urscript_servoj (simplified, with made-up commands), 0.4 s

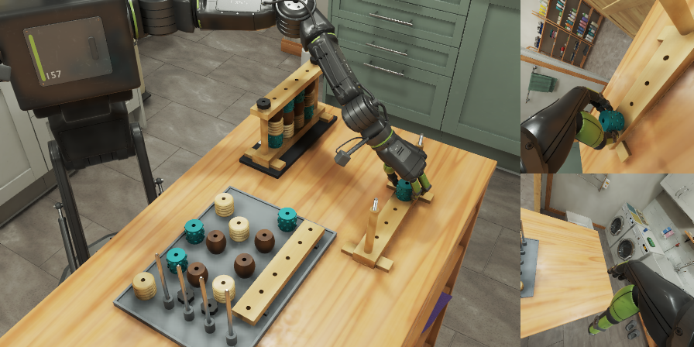R joints 91 33 -55 87 -121 100 -138, 580 -179 341, 0 0 -100, 100 0 0, 96, tips 15 -12 123, 21 106 124, 4 106 125, -13 107 122, -28 104 102. L joints 95 68 -121 67 57 -44 44, 516 647 52, -15 33 -93, -89 -46 -2, 36, tips 14 -20 124, 24 -71 126, 6 -71 125, -10 -43 56, -22 -42 51. Torso joints 454. Base. Camera 1302 27 938, -71 24 -66, 34 94 -2
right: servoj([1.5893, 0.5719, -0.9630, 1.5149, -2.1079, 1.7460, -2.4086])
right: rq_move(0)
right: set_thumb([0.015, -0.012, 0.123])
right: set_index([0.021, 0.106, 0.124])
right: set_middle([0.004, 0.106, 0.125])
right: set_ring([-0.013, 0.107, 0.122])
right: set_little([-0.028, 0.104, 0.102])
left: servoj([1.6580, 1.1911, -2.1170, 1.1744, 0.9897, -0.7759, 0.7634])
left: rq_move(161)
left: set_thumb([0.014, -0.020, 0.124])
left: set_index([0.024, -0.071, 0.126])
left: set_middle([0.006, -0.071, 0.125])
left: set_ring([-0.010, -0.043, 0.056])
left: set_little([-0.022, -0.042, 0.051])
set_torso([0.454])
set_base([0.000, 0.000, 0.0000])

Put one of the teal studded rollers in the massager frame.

right: servoj([1.5894, 0.5726, -0.9625, 1.5160, -2.1075, 1.7463, -2.4084])
left: servoj([1.6689, 1.1990, -2.1134, 1.1870, 0.9879, -0.7890, 0.7573])
left: rq_move(93)
left: set_thumb([0.015, -0.004, 0.124])
left: set_index([0.024, -0.089, 0.126])
left: set_middle([0.006, -0.088, 0.125])
left: set_ring([-0.010, -0.043, 0.059])
left: set_little([-0.021, -0.041, 0.051])
